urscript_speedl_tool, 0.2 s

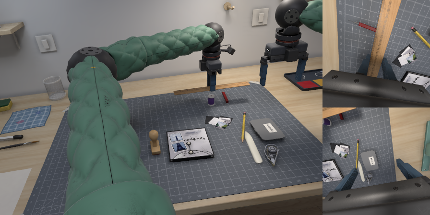R 358 391 751, 0 100 0, 99 0 11, 110. L 160 481 914, 0 100 0, 11 0 -99, 33. Camera 1371, -5 52 85, 100 9 0

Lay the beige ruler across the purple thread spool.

speedl(in_tool([0.000, 0.000, 0.000, 0.00, 0.00, 0.00]), a=5) # right
rq_move(0) # right
speedl(in_tool([0.001, 0.001, 0.021, 0.00, 0.00, 0.00]), a=5) # left
rq_move(255) # left
